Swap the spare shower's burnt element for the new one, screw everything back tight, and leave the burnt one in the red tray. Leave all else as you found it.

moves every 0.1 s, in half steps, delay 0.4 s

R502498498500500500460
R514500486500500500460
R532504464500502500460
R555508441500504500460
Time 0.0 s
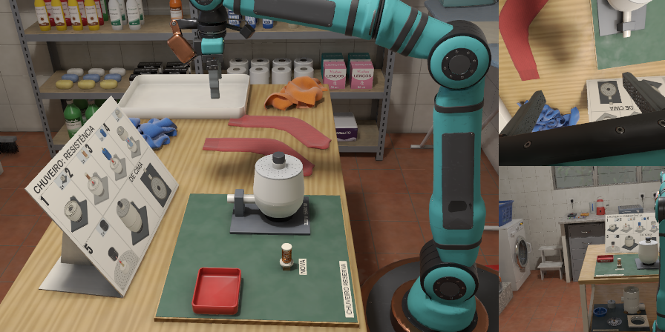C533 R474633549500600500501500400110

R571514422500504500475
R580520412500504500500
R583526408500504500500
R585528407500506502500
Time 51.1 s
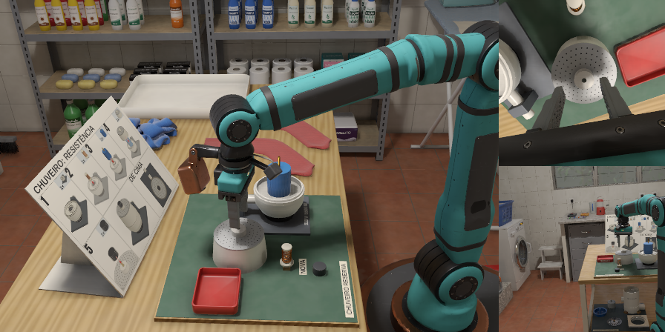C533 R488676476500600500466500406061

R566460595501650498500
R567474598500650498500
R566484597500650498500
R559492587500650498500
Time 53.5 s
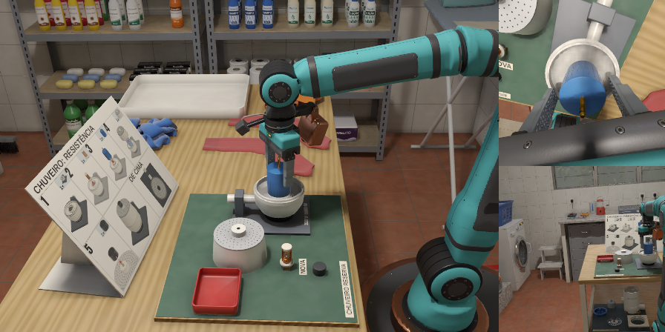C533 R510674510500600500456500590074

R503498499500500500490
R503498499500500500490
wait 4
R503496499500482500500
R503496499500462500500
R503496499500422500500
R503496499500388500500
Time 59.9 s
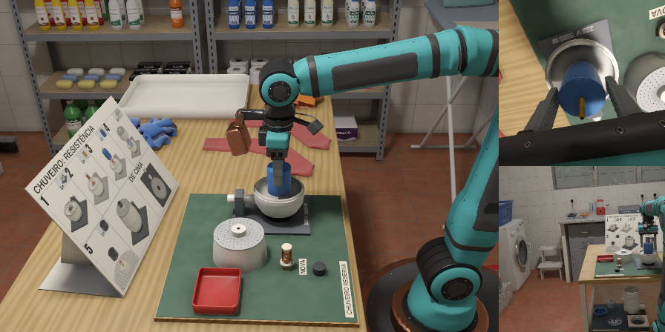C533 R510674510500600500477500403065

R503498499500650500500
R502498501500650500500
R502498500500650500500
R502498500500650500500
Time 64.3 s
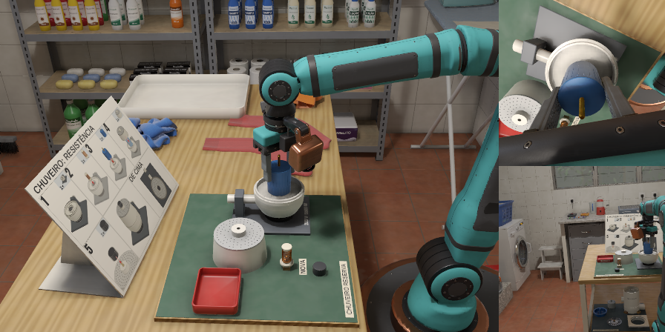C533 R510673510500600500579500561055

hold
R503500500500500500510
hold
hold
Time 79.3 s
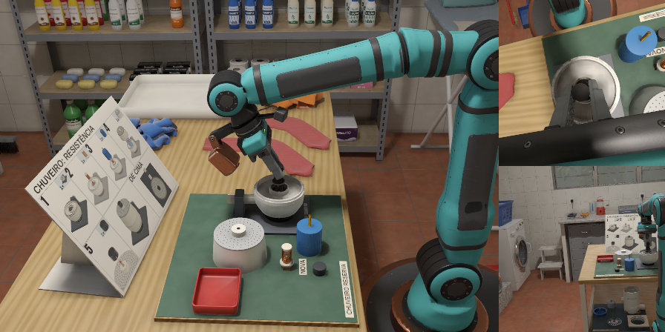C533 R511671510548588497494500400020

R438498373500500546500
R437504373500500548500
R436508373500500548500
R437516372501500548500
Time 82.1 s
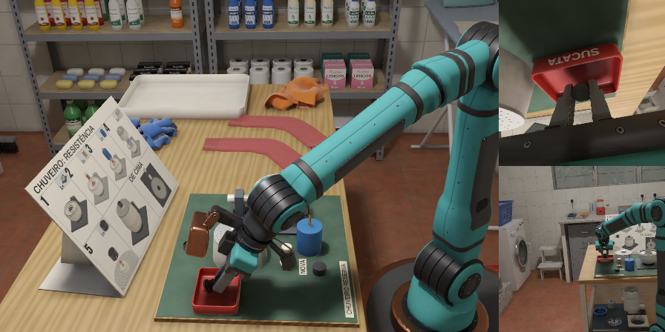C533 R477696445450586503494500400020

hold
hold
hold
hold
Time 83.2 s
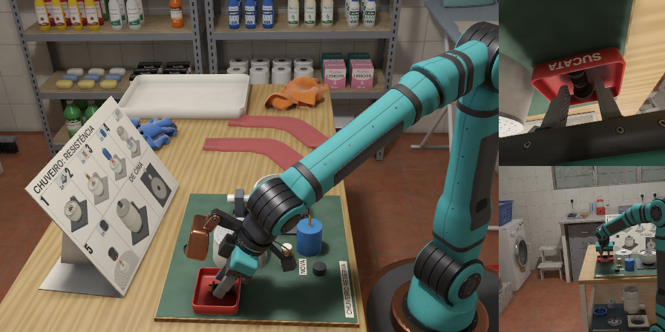C533 R477698445450587503495500400035

R568438538498500466500
R594472553498500464500
R615494566497500464500
R627508576497500464500
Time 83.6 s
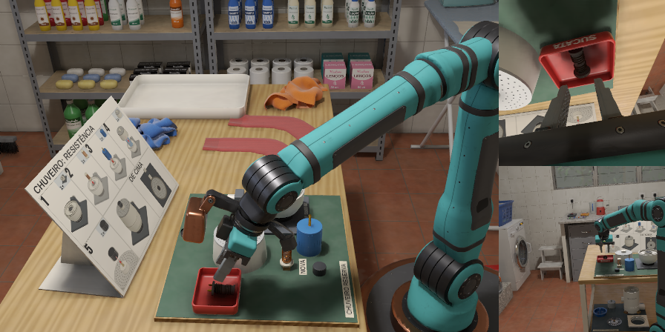C533 R478685446457590503494500400040

R630516577499500464500
R614528567499500464500
R590534551499500466500
R557530532499500474500
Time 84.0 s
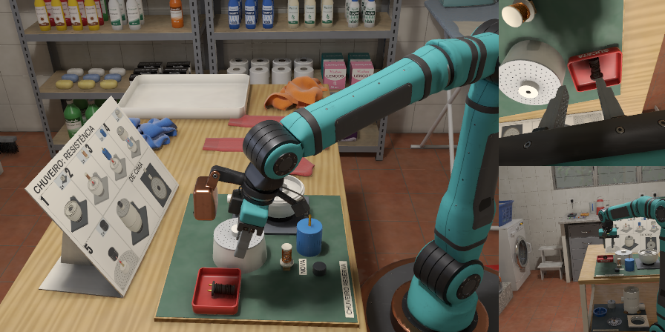C533 R491677453474597501494500400039

hold
hold
hold
hold
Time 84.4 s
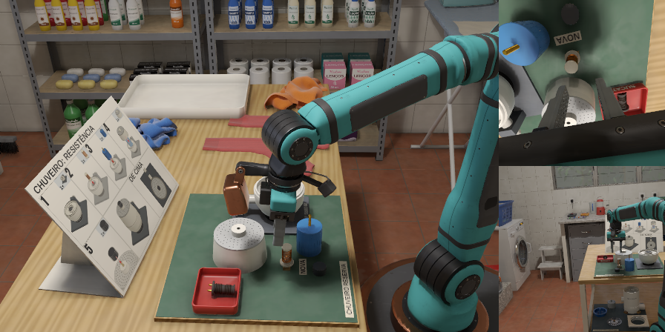C533 R509681463493600500495500400039

R502522500
R500544500
R500562500
R502562502
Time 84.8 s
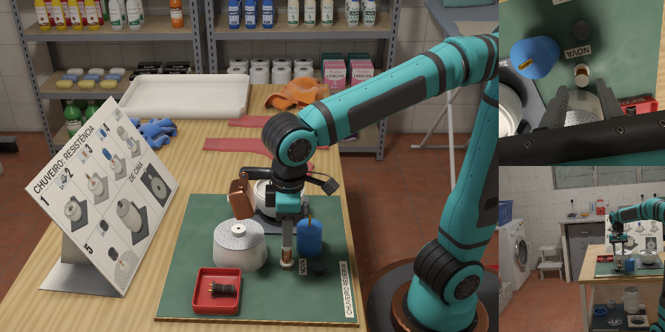C533 R513683465500600500495500400039

R502542502
hold
R502506500
R502500500500500500460
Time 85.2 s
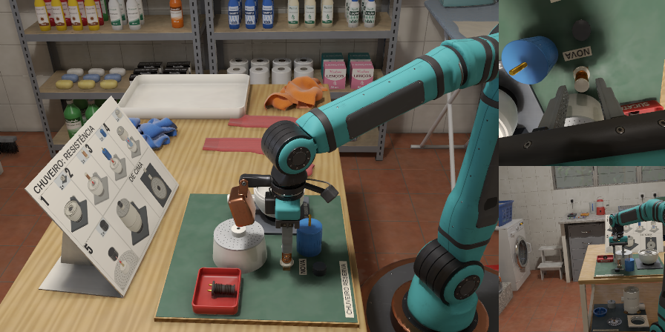C533 R513689465500600500495500400039

hold
hold
hold
hold
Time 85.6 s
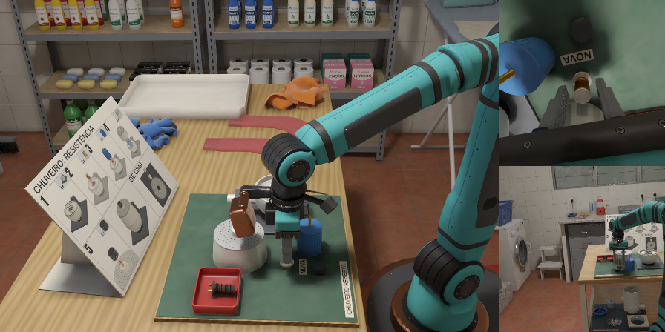C533 R513694465500600500495500400039

hold
R502488502
R502474502
R502448504
R500426508
R499404526
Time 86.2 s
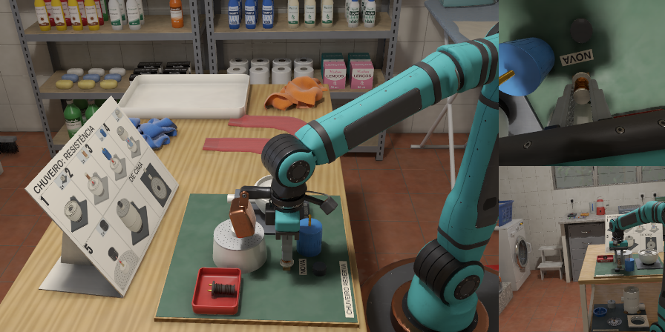C533 R513694465500600500495500400021

R499394548
R498398576
R497414600
R496436618
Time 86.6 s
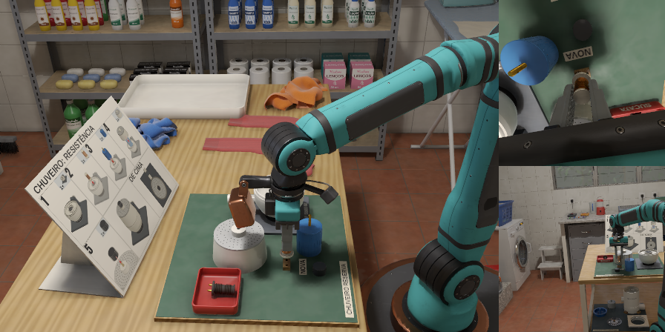C533 R513687466500600500494500400021

R495456630
R494472639
R494486639
R495494626
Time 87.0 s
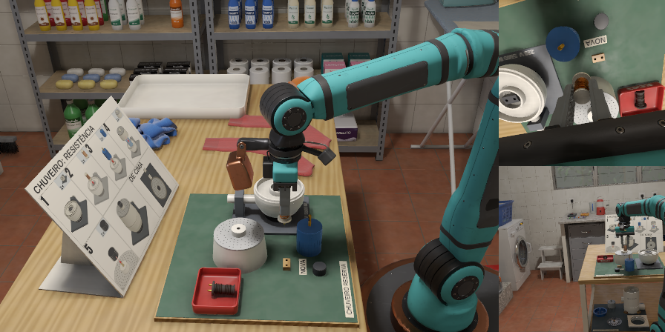C533 R512671478500600499494499400021

R496498604
R498498570
hold
hold
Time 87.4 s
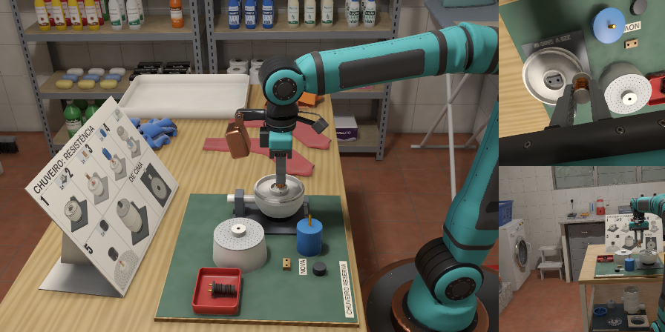C533 R511667499500600499494499400021

hold
hold
R504518500
R506534500500502500500
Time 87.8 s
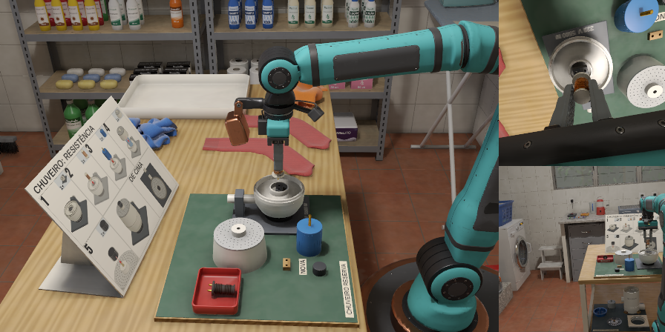C533 R510667510500600500494500400021

R506542500
R506536500
R504530500
R502524500
hold
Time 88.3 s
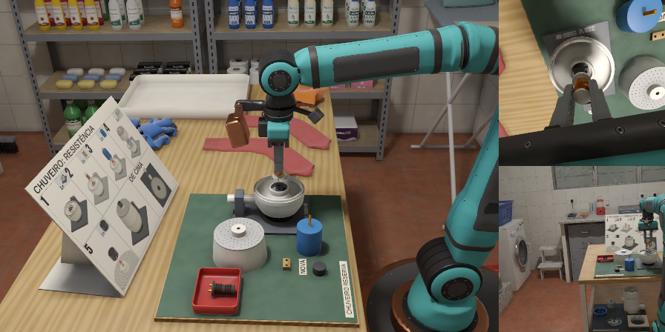C533 R510669510500600500494500400021

hold
hold
R502506500
R502512500
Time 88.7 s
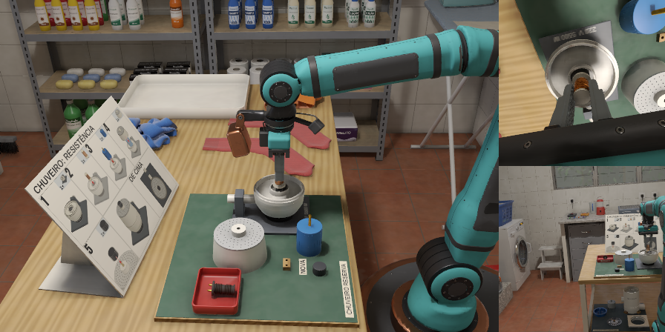C533 R511675510500600500494500400021

R502518500
R502522500
R502522500
R502520500
R502512500
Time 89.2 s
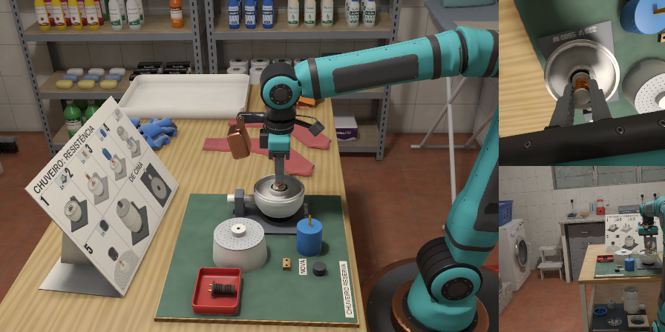C533 R511675510500600500494500400021

R502504500
R502498500
R502494500
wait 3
R502496500
R502500500500500500519
hold
hold
R502500500
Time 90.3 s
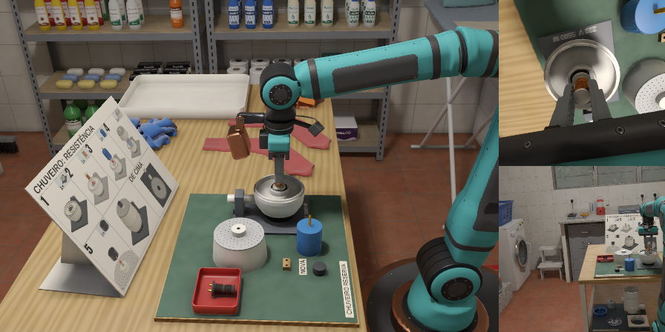C533 R511676510500600500494500400020

hold
hold
R502470500
R506444496500500500534
R516434475
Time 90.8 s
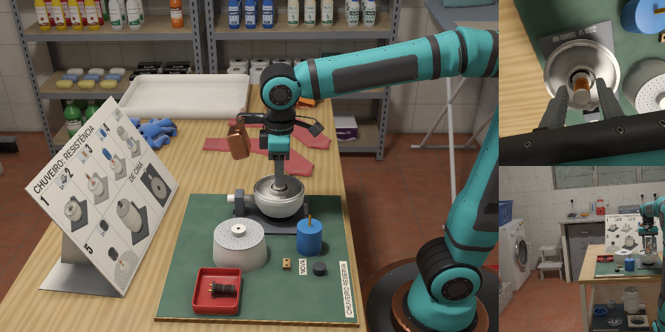C533 R511676510500600500494500400039

R529448448
R545472415
R555490390
R562506378
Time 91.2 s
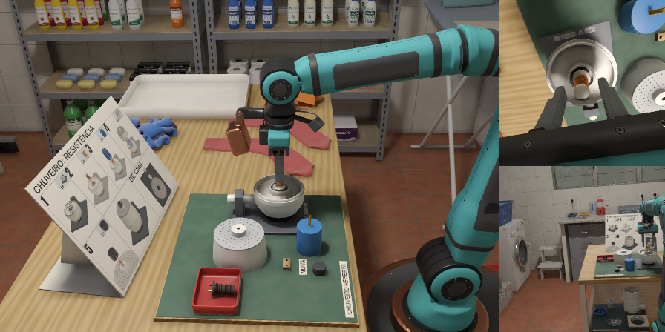C533 R511671510500600500494500400056

R562518378
R552534399
R539544425
R525536456
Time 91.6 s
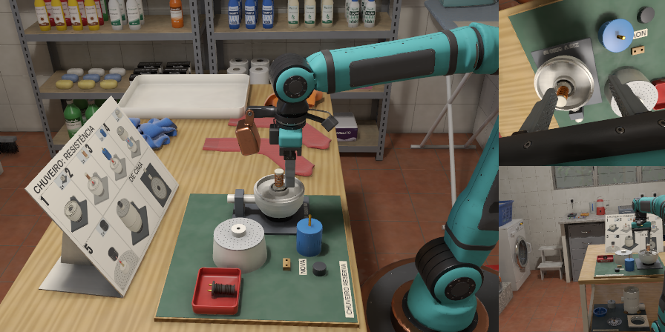C533 R517667497500600500494500400073

hold
R506506494
hold
hold
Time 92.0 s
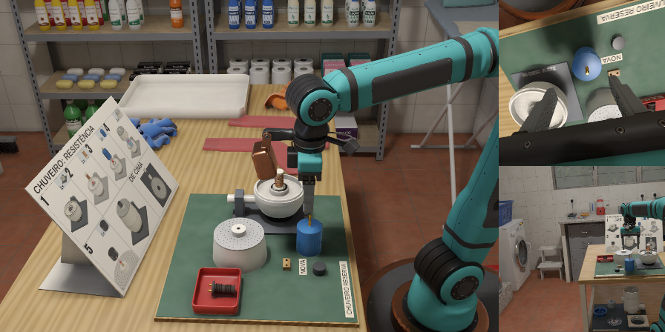C533 R525672481500600501494501400073

R502522500500498500500
R502548500
R502576498
R502590500
R502586500
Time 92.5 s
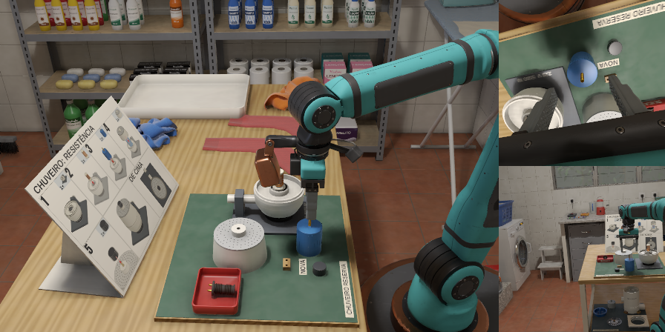C533 R526674480500600500494500400073

R502572500
R502546500
R502524500
hold
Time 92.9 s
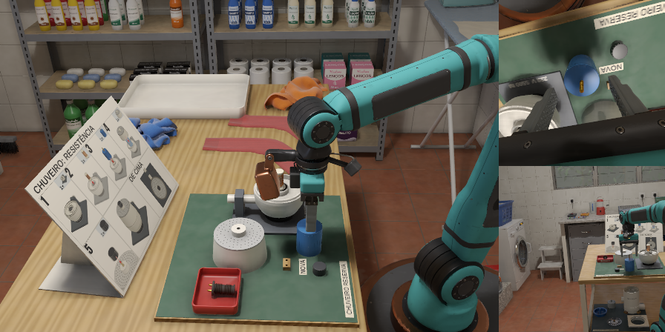C533 R526684479500600500495500400073

R502500500500500500460
R502498500500500500460
R502498500500500500460
R502498500500500500490
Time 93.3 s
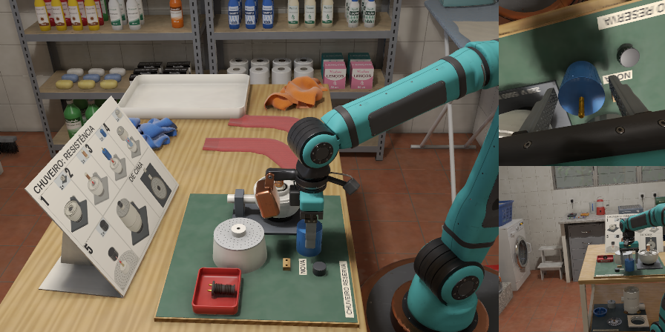C533 R526693479500600500495500400073

R502498500500500500490
R502498500500500500490
hold
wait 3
R502476502500494500500
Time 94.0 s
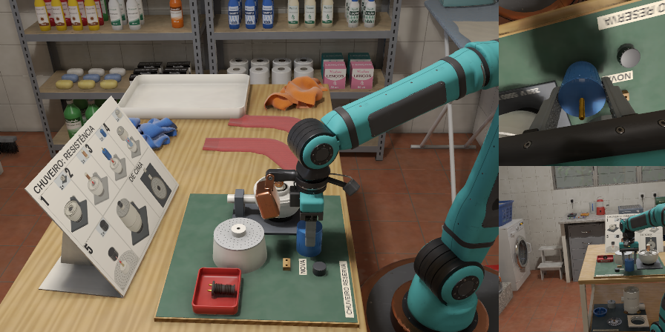C533 R526693479500600500494500400055

R500454502500482500500
R500426504500446500500
R498412508500406500500
R495404514500378500500
R492404521500366500500
R487408529500364500500
R481414538500366500500
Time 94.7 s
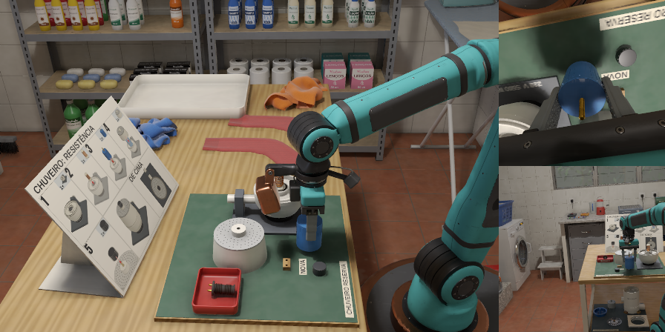C533 R526688479500600500504500400055

R478424548500368500500
R475434556500372500500
R471446563500374500500
R468456570502374499500
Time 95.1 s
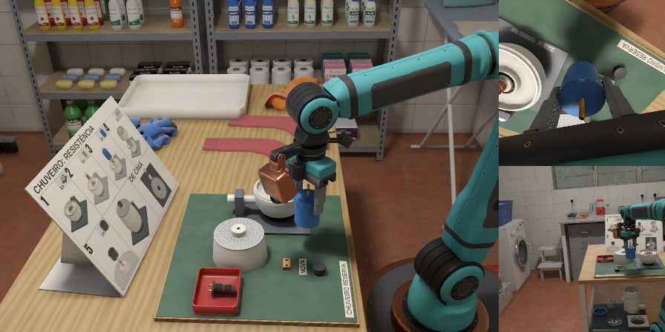C533 R524673482500600500568500426055

R465466574502374500500
R465476576502374500500
R462484575502376500500
R467490568502372501500
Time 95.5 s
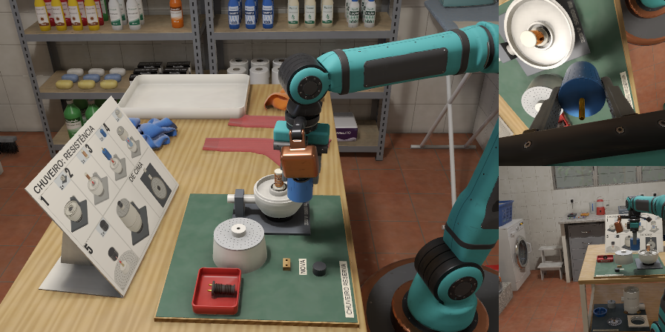C533 R520662490500600499599500490055

R471496560502370501500
R481498543503396500500
R490500524503436500500
hold
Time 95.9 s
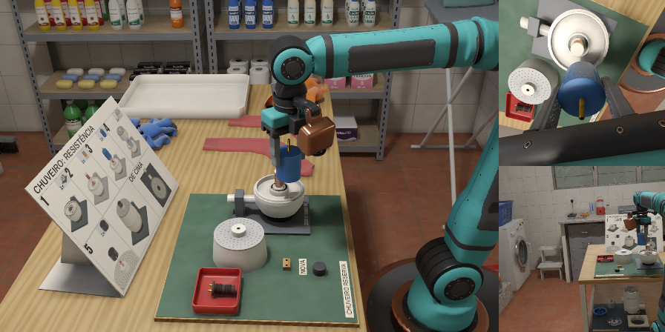C533 R514658502500600499583501556055

hold
hold
hold
R502522499
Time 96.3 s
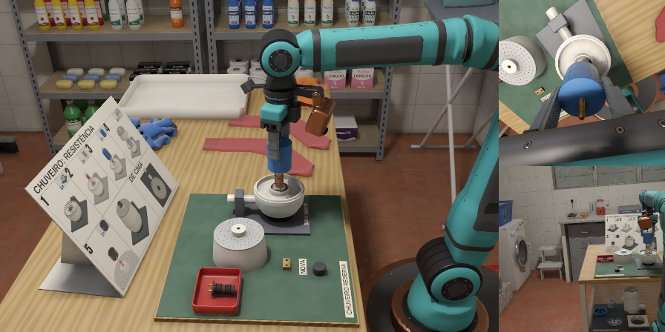C533 R510657510500600500536500593055

R503548501
R503566501
R503566501
R502554499
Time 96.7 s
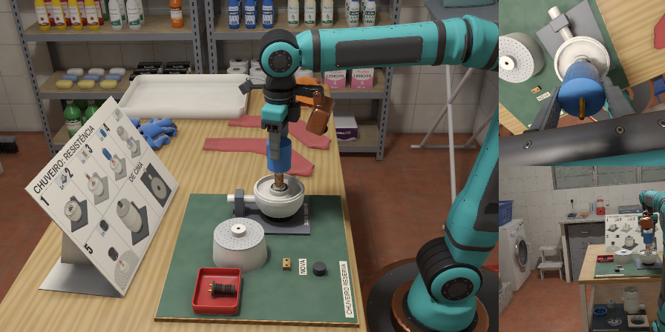C533 R510657510500600500533500594055

R502540499
R500528500
R502522499
R502514499
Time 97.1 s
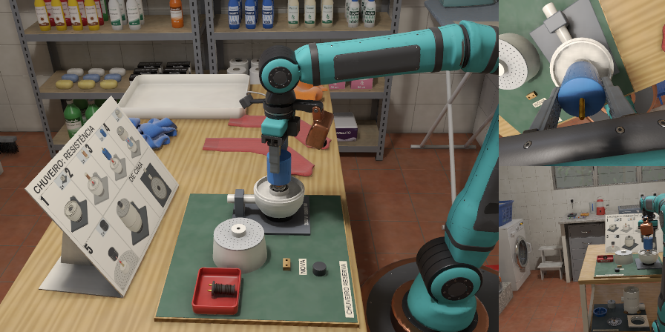C533 R510667510500600500533500594055

hold
hold
R502504499500516500500
R502504499500536500500
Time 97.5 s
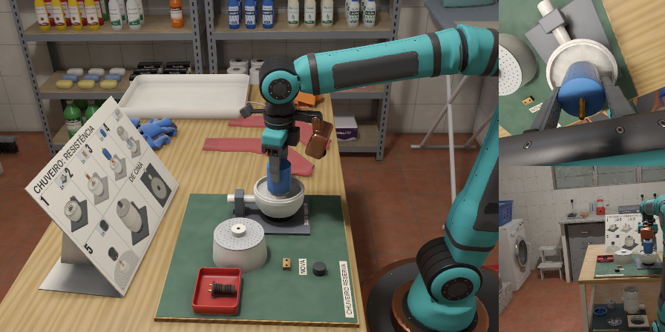C533 R510673510500600500533500594055

R502504499500574500500
R502504499500608500500
R502504499500632500500
R502504499500642500500
R501504499500646500500
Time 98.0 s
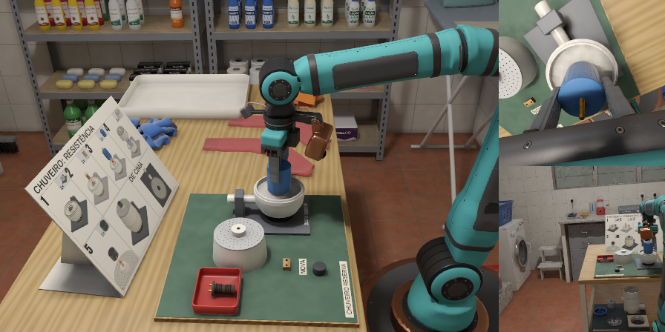C533 R510673510500600500539500592055

R501504498500646500500
R503502499500646500500
R502502498500646500500
R502502498500648500500
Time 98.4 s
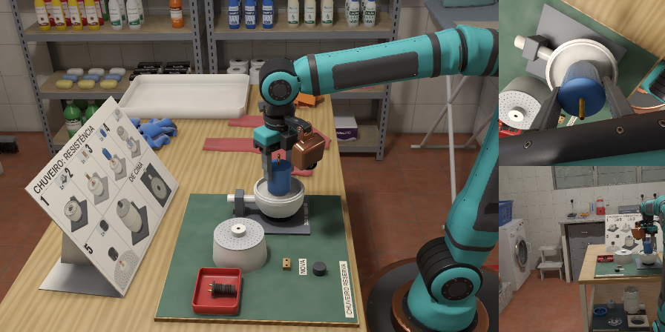C533 R510673511500600500586500550055

R501502498500648500500
R501502497500648500500
R502502499500646500500
R501502498500646500500
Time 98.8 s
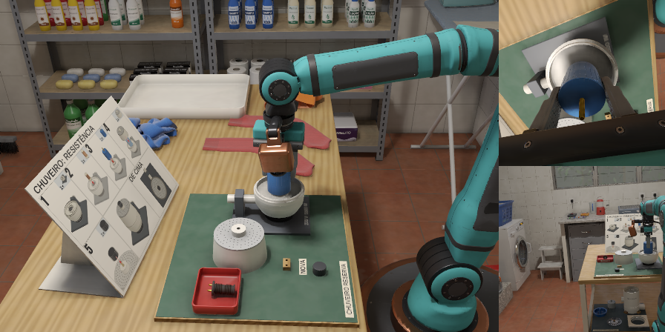C533 R510673511500600500596500473055

R501502498500646500500
R501502498500648500500
R500502498500648500500
R500502500500648500500
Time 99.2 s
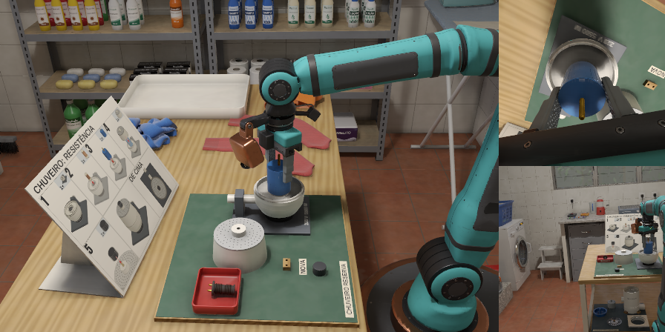C533 R510673510500600500546500411055

R500500500500646500500
R502500499500646500500
R501500499500646500500
R501500498500648500500
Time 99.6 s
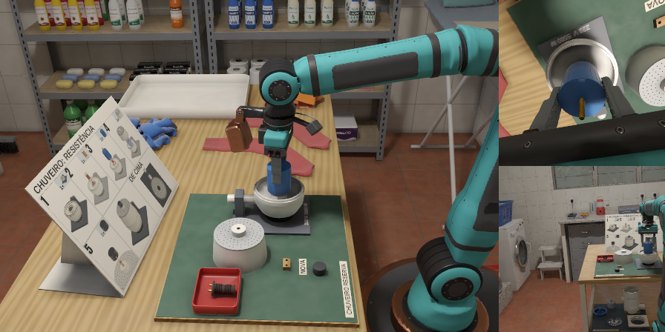C533 R510673510500600500467500406055

R500500500500648500500
R502500500500648500500
R502500500500642500500
R502498500500618500500
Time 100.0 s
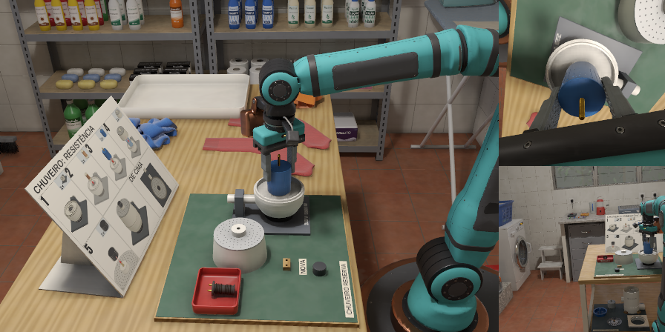C533 R510673510500600500409500459055

R502498499500588500500
R502498499500552500500
hold
hold
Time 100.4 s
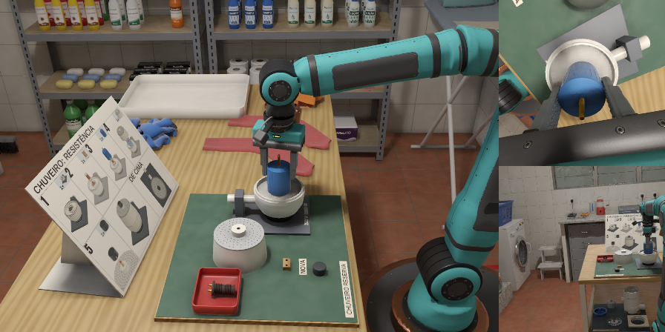C533 R510673510500600500407500538055

hold
hold
R503498500500500500510
hold
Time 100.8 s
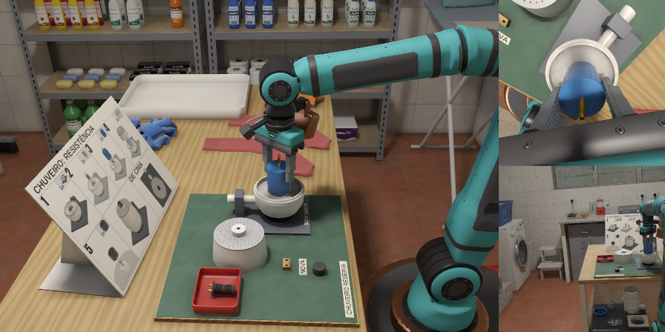C533 R510673510500600500429500570055

hold
hold
R501498499500498500500
R501498499500484500500
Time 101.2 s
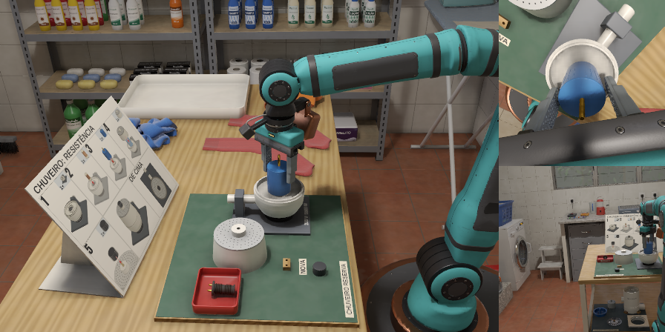C533 R510673510500600500429500571065

R500498500500462500500
R501498501500424500500
R501498502500390500500
R503498500500366500500
R502498499500356500500
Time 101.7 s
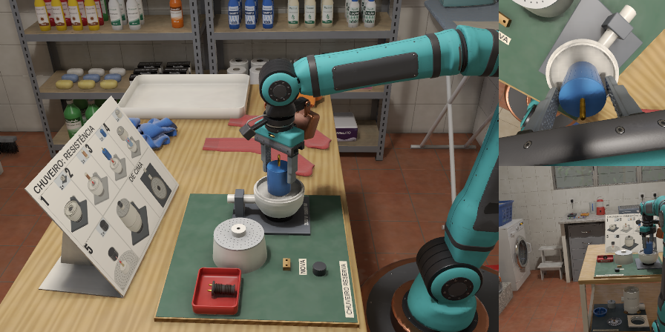C533 R510673510500600500426500568065

R502498499501352502500
R502498500500350502500
R502498500500350502500
R502498501500350500500
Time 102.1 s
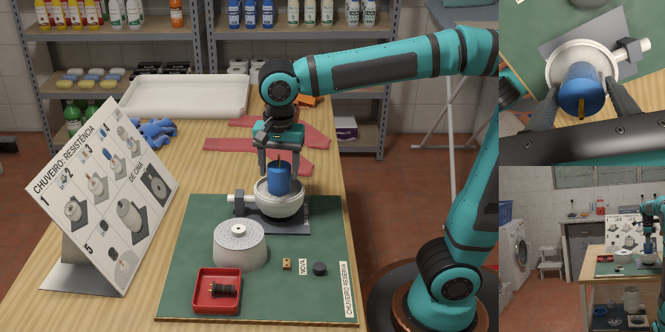C533 R510673510501600500401501515065

R503498499500350500500
R503498500500350500500
R503498501500350500500
R503498501500350500500
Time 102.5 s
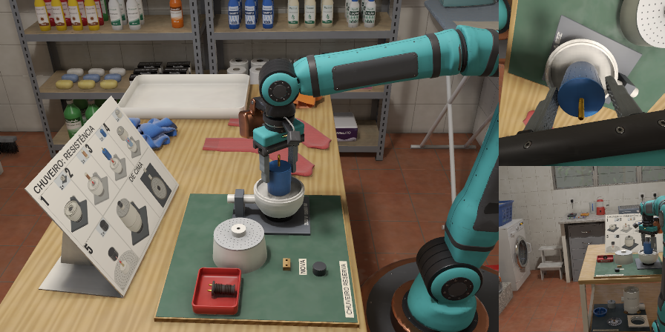C533 R510673510500600500422500437065

R502498500500350500500
R502498500498350500500
R502498501498350499500
R502498501500350500500
